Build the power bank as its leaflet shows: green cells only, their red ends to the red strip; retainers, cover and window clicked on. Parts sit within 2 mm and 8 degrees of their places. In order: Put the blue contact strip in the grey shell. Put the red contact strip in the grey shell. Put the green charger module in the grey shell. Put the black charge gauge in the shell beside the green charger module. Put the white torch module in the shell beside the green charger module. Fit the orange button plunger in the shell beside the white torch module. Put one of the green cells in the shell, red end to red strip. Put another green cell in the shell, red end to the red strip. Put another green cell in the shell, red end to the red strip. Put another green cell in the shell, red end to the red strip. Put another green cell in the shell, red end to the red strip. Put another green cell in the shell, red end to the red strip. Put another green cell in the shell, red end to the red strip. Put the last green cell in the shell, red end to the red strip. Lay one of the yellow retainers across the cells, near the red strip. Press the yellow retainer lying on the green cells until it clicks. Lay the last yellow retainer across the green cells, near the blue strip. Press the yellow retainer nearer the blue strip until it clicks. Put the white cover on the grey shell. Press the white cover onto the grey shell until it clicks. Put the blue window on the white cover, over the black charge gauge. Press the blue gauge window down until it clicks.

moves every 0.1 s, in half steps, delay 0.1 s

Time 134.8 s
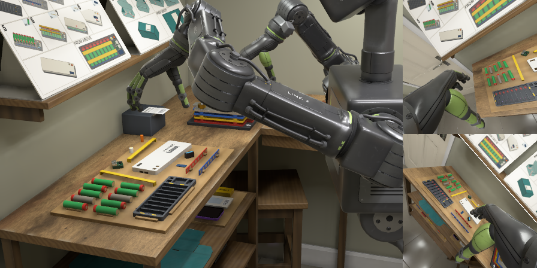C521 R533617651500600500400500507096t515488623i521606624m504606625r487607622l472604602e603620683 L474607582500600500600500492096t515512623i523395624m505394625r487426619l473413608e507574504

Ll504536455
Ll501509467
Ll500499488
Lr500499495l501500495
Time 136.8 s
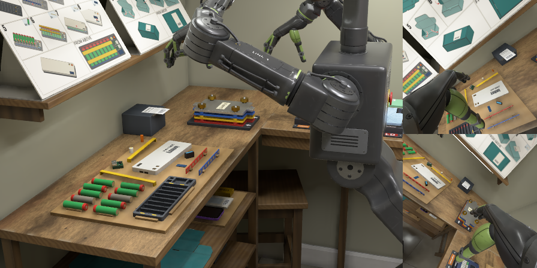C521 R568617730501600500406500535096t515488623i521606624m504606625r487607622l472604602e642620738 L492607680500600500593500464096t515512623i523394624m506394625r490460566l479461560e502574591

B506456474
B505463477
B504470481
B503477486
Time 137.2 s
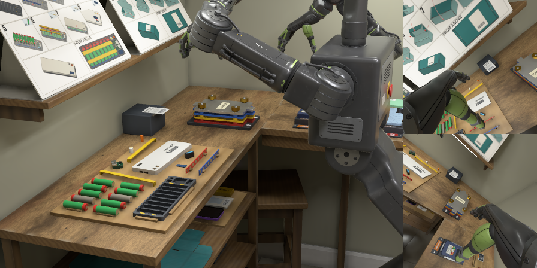C521 R581617749500600500409500542096t515488623i521606624m504606625r487607622l472604602e656619753 L502607706500600500590500457096t515512623i523394624m506394625r490460566l479461560e505574617

B503485491
B501493496
hold
hold
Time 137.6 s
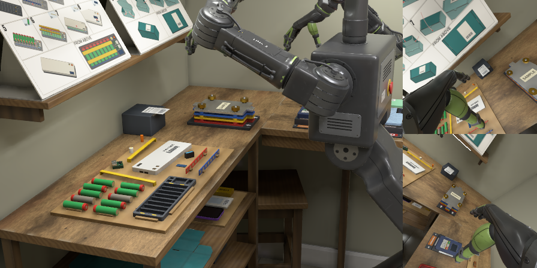C521 R586617755501600500410500544096t515488623i521606624m504606625r487607622l472604602e662619758 L505607713500600500589500455096t515512623i523394624m506394625r490460566l479461560e506574627

hold
hold
hold
hold
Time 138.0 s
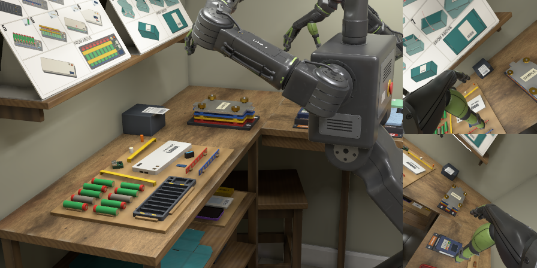C521 R586617754501600500410500544096t515488623i521606624m504606625r487607622l472604602e662620758 L505607712500600500590500455096t515512623i523394624m506394625r490460566l479461560e507574627

hold
R499496494
hold
Lt500497501i500504501m500503500
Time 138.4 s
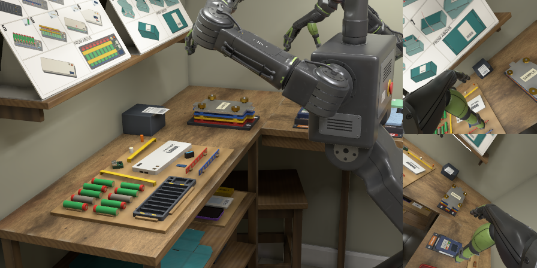C521 R586617754501600500410500544096t515488623i521606624m504606625r487607622l472604602e662620758 L505607713500600500590500455096t515512623i523394624m506394625r490460566l479461560e507574627

R501498498 L500498493t500488501i500515501m500512500
L500498487m500512500
L500498477500498500500t500488500i501511500m500512500
L499498469t500489500i501511500m500512500
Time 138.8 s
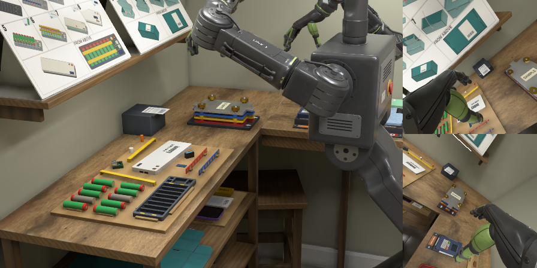C521 R586617755501600500410500544096t515488623i521606624m504606625r487607622l472604602e662620758 L505607711500600500590500456078t515501624i523409625m506406625r490460566l479461560e506574626

R500498497 L499498462t500487500i500511500m500512500
L499498459500498500500t500487500i500511500m500512500
L499498459t500489500i500512500m500512500
L499498459500498500500t500490500i500512500m500512500
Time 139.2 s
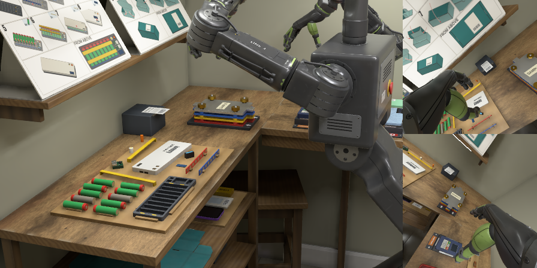C521 R586617754501600500410500544096t515488623i521606624m504606625r487607622l472604602e662620758 L505607703500600500590500457048t515485624i524423626m506421625r490460566l479461560e503574621

L499498459500498500500t500491500i500513500m500512500
L497500460t500490500i500506500m500512500
L497512460500498500500t500490500i500505500m500505500
L499530459t500498499i500504499m500502499
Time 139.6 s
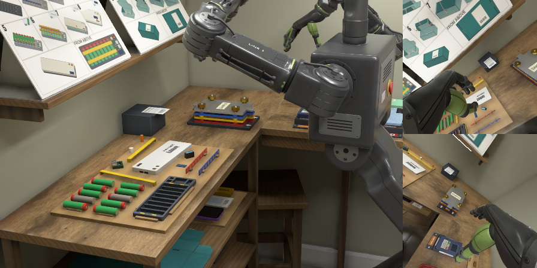C521 R586617754501600500410500544096t515488623i521606624m504606625r487607622l472604602e662620758 L504607695500600501591501458022t515473625i524436626m506436626r490460566l479461560e501575613

L499554459498498499500t502482494i498512497m500510496r500499498l500500498e484520468
L499576459498498499500t500497499i499503499m500502499r500499500l500501500
L499586459500498500500t502479492i498509496m500509496r500500499l500500499
L497590460500498500500t499507503i501494502m500496502r500500501l500500501
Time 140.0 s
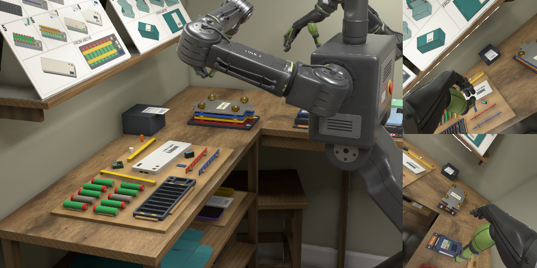C521 R586617754501600500410500544096t515488623i521606624m504606625r487607622l472604602e662620758 L504621687500600500591500459005t516462622i523444624m506442623r490459565l479461559e497579606

L497590460500498500500t500497499i500501500m500502500r499500500l501500500
L499588459500498500500t499510504i501494502m500495503r500500501l500500501e486542472
L499588459e489540472
L500588460501498498500i501496501
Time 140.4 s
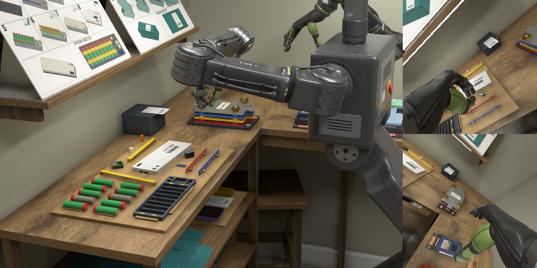C521 R586617754501600500410500544096t515488623i521606624m504606625r487607622l472604602e662620758 L503640678499600500592501461007t515463623i523441625m506441625r490460566l479461559e493590599

L500588460
L499588459500498500500t500501500
L497584460
L498578463500496500500e498538479
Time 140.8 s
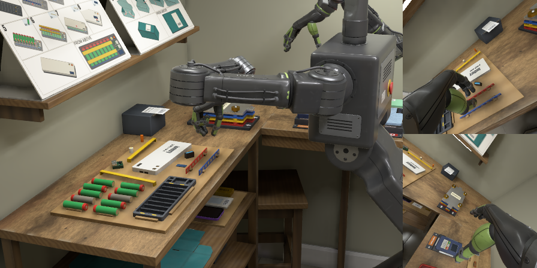C521 R586617754501600500410500544096t515488623i521606624m504606625r487607622l472604602e662620758 L503660670500600500593500462013t515467624i524439625m506439625r490460566l478461560e491601592

L499554472e499522482
L500524480e501512488
L500506490e500508493
L501500496
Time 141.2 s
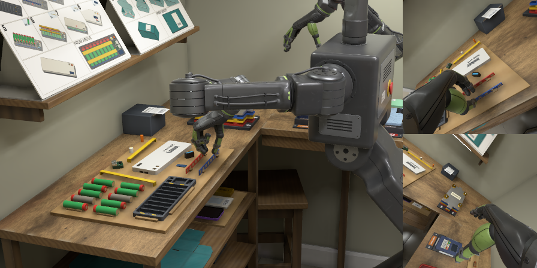C521 R586617754501600500410500544096t515488623i521606624m504606625r487607622l472604602e662620758 L503670665500600500593500464013t515467624i524439625m506439625r490460566l478461560e491607588

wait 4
L500498497
L500496497
hold
L500498497
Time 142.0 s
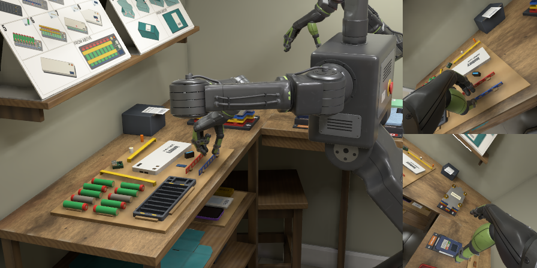C521 R586617754501600500410500544096t515488623i521606624m504606625r487607622l472604602e662620758 L503670665500600500593500463013t515467624i524439625m506439625r490460566l478461560e491607588

hold
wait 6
L498512499
L498524499
L498530499
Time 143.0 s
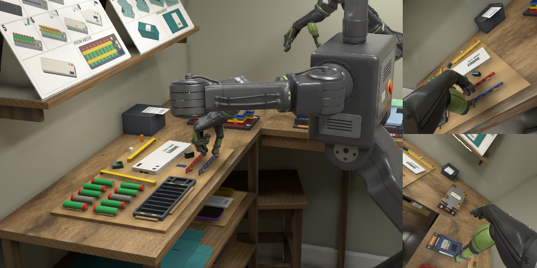C521 R586617754501600500410500544096t515488623i521606624m504606625r487607622l472604602e662620758 L503671665500600500593500464013t515467624i524439625m506439625r490460566l478461560e491608588

L498528499t500495500i500505500m500505500
L498518499
Li500505500m500505500
Lt500496500i500505500m500505500
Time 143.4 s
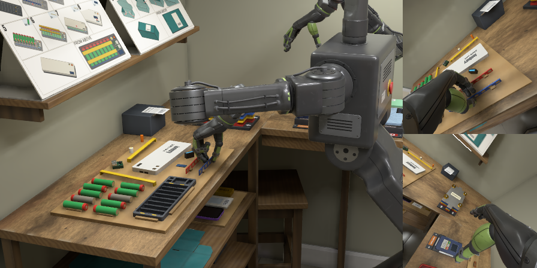C521 R586617754501600500410500544096t515488623i521606624m504606625r487607622l472604602e662620758 L502676665500600500593500463006t515464624i524442625m506443626r490460566l478461560e491611588

Lt500496500i500505500m500505500
Lt500496500i500505500
Lt500497499i499502499m500502499
Lt501492497i499503498m500503497r500500498l501500498
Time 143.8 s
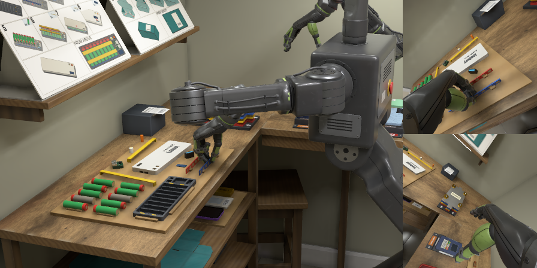C521 R586617754501600500410500544096t515488623i521606624m504606625r487607622l472604602e662620758 L502676665500600500593500463000t515462625i524447626m506447626r490460566l478461560e491611588

Lt501488495i498504497m500505496r500500497
Ll501500497
Li499506498r500500497
Li499506498m499506498r500500497l501500497
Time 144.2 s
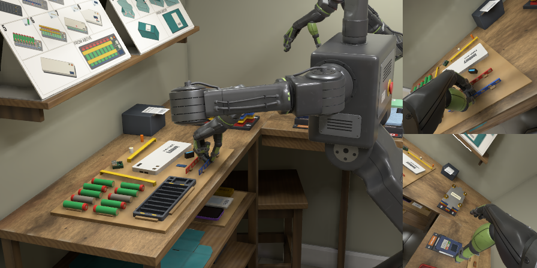C521 R586617754501600500410500544096t515488623i521606624m504606625r487607622l472604602e662620758 L502677665500600500593500463000t515460624i523447625m507447625r490460563l479461557e491612588

Lt501490497r500500497
hold
L500496497r500500497l500500498
L500478497
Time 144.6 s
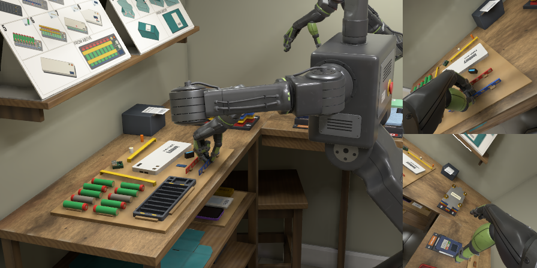C521 R586617754501600500410500544096t515488623i521606624m504606625r487607622l472604602e662620758 L502677665500600500593500463000t515460624i524447625m506447625r491460560l480461555e491612588

L497456490e500470490
L489438469498500503500r499499498l500499499e504458465
L479434442494500505500e508452436
L469454411491498506500e519468409
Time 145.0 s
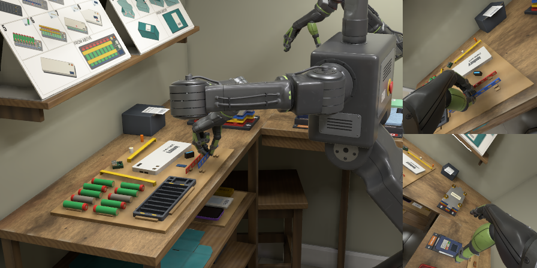C521 R586617755501600500410500544096t515488623i521606624m504606625r487607622l472604602e662620758 L501668662499600500593501463000t515460624i524447625m506447625r490460558l479460553e491606585

L459478391490496507500r500498499l500499499e530484390
L457498382487496508500e541498380
L455498381487498508500e555504381
L457498382487498508500e567510382
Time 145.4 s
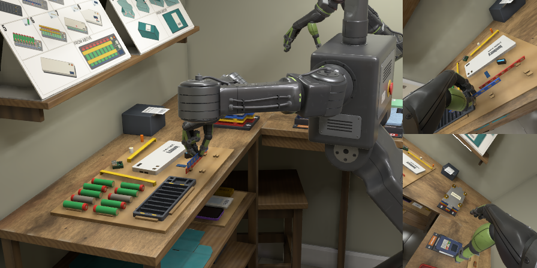C521 R586617754501600500410500544096t515488623i521606624m504606625r487607622l472604602e662620758 L493663640494599492594503465000t515460624i524447625m506447625r490458556l478459551e498602562

L458500383487498508500e576514390
L457504387487498508500
L460508397490496507500
L472518424491498506500
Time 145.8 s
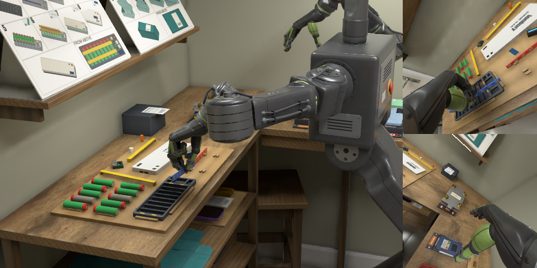C521 R586617754500600500410500544096t515488623i521606624m504606625r487607622l472604602e662620758 L483663615488598482594505466000t515460624i524447625m506447625r490458556l478459551e514605538

L482522454
L490516480
L496504495499498502500
hold
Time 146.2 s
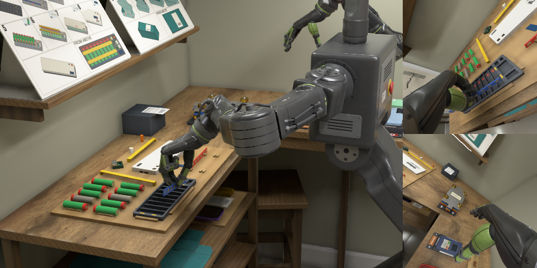C521 R586617754501600500410500544096t515488623i521606624m504606625r487607622l472604602e662620758 L479666603486597478594506467000t515460624i524447625m506447625r490458556l478459551e523608530

hold
L499500502
hold
hold
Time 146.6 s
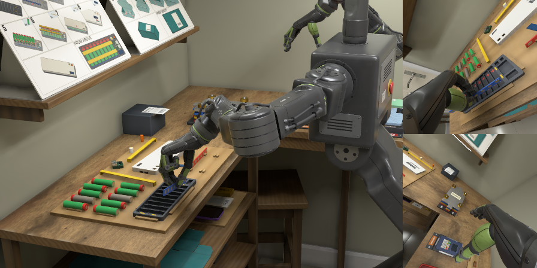C521 R586617754501600500410500544096t515488623i521606624m504606625r487607622l472604602e662620758 L479666603486596478594506467000t515460624i524447625m506447625r490458556l478459551e523608530

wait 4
L498504499
L497510500497500500500
L497512500496500499500
L498510499496502499500
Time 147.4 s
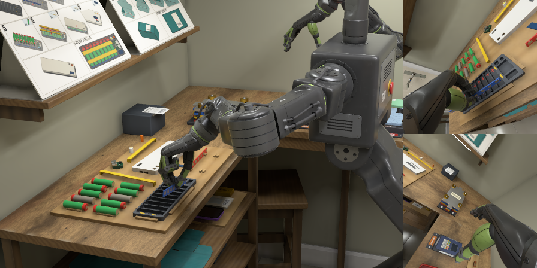C521 R586617754501600500410500544096t515488623i521606624m504606625r487607622l472604602e662620758 L479668603485596477594506467000t515460624i524447625m506447625r490458556l478459551e522608531

L501506498497508500500
L504502498498514499500
L504500498502516497500
L501502498505516496500
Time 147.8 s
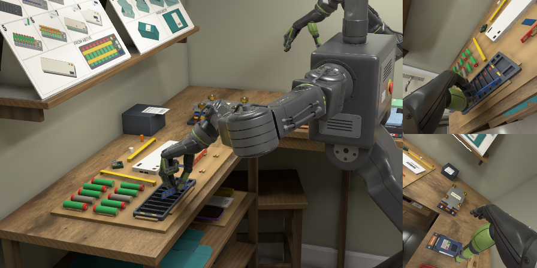C521 R586617754501600500410500544096t515488623i521606624m504606625r487607622l472604602e662620758 L479669603485596475592505462000t515460624i524447625m506447625r490458556l478459551e523608530

L498508496512510494500
L498514493519504492500
L495516494523498490500
L496516495523496490500
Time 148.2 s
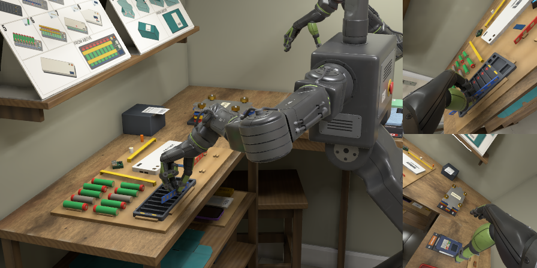C521 R586617754501600500410500544096t515488623i521606624m504606625r487607622l472604602e662620758 L479671602487598485589505455000t515461624i524447625m506448625r490458556l478459551e529609526

L498512496519496492500
L500510497515494494500
L498508499511494496500
L498506499507496498500
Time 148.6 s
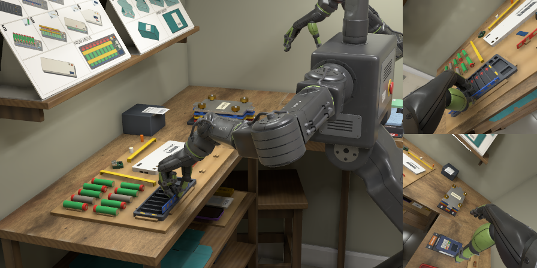C521 R586617754501600500410500544096t515488623i521606624m504606625r487607622l472604602e662620758 L479674602494600498591505459000t515461624i524447625m506448625r490458556l478459551e534610523

hold
L500500500500498500500
hold
hold
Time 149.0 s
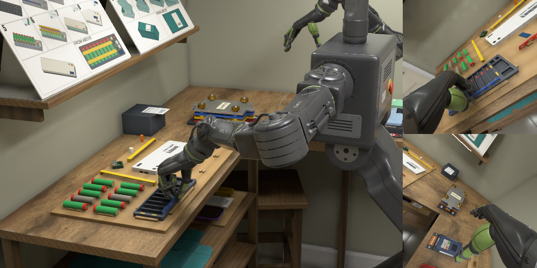C521 R586617754501600500410500544096t515488623i521606624m504606625r487607622l472604602e662620758 L479675601495600501592505461000t515461624i524447625m506448625r490458556l478459551e535610523

hold
hold
L499500502t501489496i499505499l500499500
hold
L499500502
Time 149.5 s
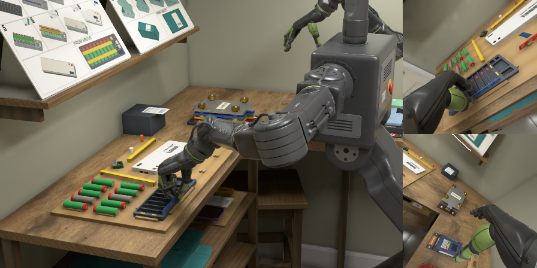C521 R586617754501600500410500544096t515488623i521606624m504606625r487607622l472604602e662620758 L479675601495600501592505461000t515461624i524447625m506448625r490458556l478459551e535610523

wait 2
Lt501494498i499502499m500503499
Lt500499500i500499500m500501500
Lt500502500i500498500m500498500
Lt500504500i500496500m500496500
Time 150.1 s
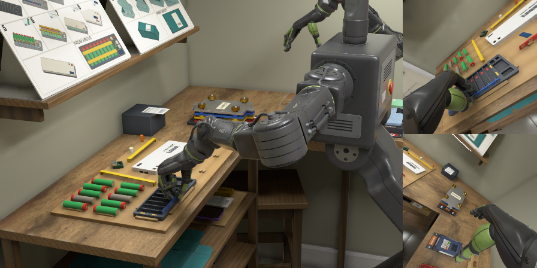C521 R586617754501600500410500544096t515488623i521606624m504606625r487607622l472604602e662620758 L479675602495600501592505462000t515461624i524446626m506447626r490457556l478458551e534610523

Lt500507500i500492500m500492500r500501502l500501501
Lt500505500i500494500m500493500r500503503l501502505
Lt500502500m500496500r500502506l500501503
Lr500501504l501502503
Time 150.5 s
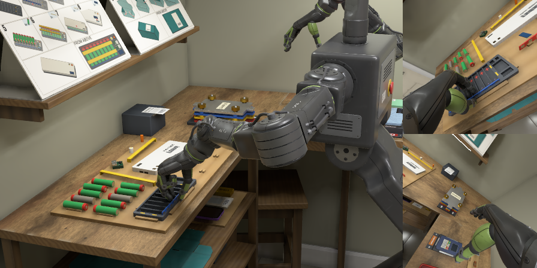C521 R586617754501600500410500544096t515488623i521606624m504606625r487607622l472604602e662620758 L479675602495600501592505461013t515467624i524440626m506440626r490459558l478459553e534610523

L501492508l501502503
L503480522r500500502
L508476549r500500502
L515484576500500497500r500500502l500500502
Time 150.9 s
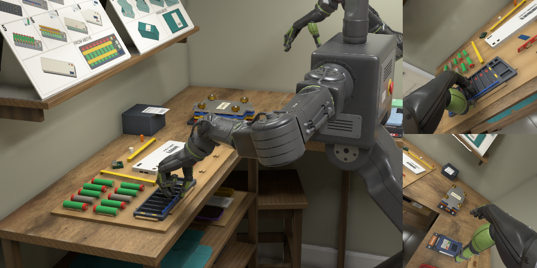C521 R586617754501600500410500544096t515488623i521606624m504606625r487607622l472604602e662620758 L479673604495600501592506462013t515467624i524439626m506439626r490460563l479462557e533610524

Re500498500 L520494600r500500502e400484572
L521498611500498497500r500500502e390482595
L521498611500498497500l500499501e398484608
L524500614e408486621
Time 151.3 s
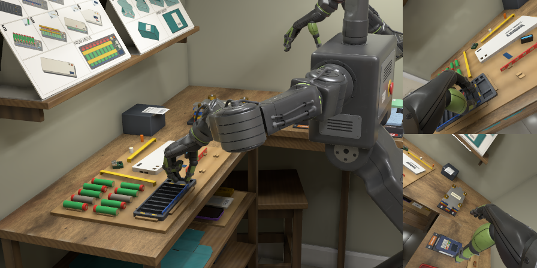C521 R586617754500600500410500544096t515488623i521606624m504606625r487607622l472604602e662620758 L483671624496600501592504462013t515467624i524439626m506439626r490460565l479462559e514607538

L524500614500500497500
L524498614
L522500610500500497500
L523504605e466498625
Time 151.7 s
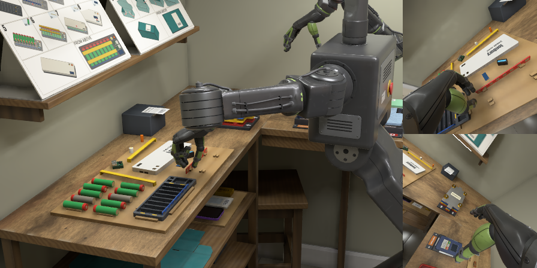C521 R586617754501600500410500544096t515488623i521606624m504606625r487607622l472604602e662620758 L488671648498600501593502463013t515467624i524439626m506439626r490460566l479461560e496605565

L519506587501498498500
L514504558
L507502530
hold
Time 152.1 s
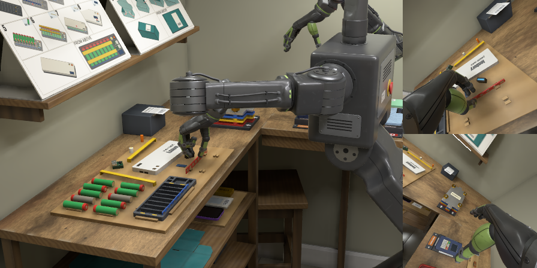C521 R586617755501600500410500544096t515488623i521606624m504606625r487607622l472604602e662620758 L493673668500600500593500464013t515467624i524439626m506439626r490460566l479461560e491605587

hold
hold
hold
hold
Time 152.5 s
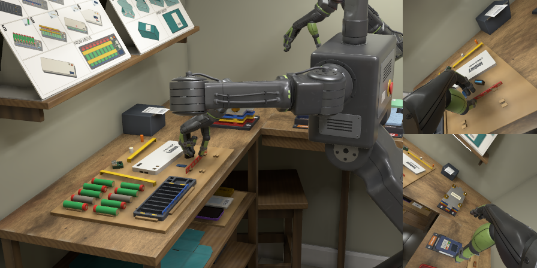C521 R586617754501600500410500544096t515488623i521606624m504606625r487607622l472604602e662620758 L493673669500600501593501464013t515467624i524439626m506439626r490460566l479461560e491606588

hold
L500498497
hold
hold
L500498497
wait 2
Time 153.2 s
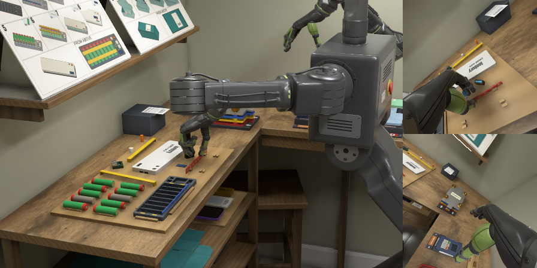C521 R586617754501600500410500544096t515488623i521606624m504606625r487607622l472604602e662620758 L493672669500600501593501463013t515467624i524439626m506439626r490460566l479461560e491606588

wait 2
L501506498
L501514498
L500518497
L500516497t500495500i500506499m500506499
